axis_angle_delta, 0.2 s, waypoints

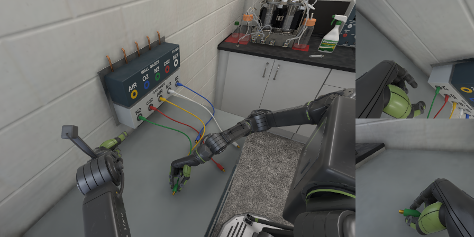R 424 182 44, -17 69 -70, 97 24 1, 4, tips 16 33 125, 16 58 126, 7 45 63, -10 43 56, -22 41 51. L 576 252 284, 32 -91 -26, -68 -42 60, 17, tips 15 -24 124, 15 -69 125, 7 -43 74, -10 -40 66, -21 -39 59. Base. Camera 191 441 694, 47 -59 -66, -80 -59 -4

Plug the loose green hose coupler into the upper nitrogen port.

right position: 0.0 0.0 0.2; rotation: 0.03 -0.58 -0.82 0.4; gripper: 0.0; thumb: 0.1 1.7 -0.5; index: 0.3 -1.7 -0.6; middle: 0.0 0.0 0.1; ring: 0.0 0.0 0.0; little: 0.1 -0.1 0.1
left position: 0.0 0.0 -0.1; thumb: 0.0 0.0 0.0; index: -0.1 0.0 0.0; middle: 0.0 0.0 0.0; ring: 0.0 0.0 -0.1; little: 0.0 0.0 0.0
base: 0.0 0.0 0.0
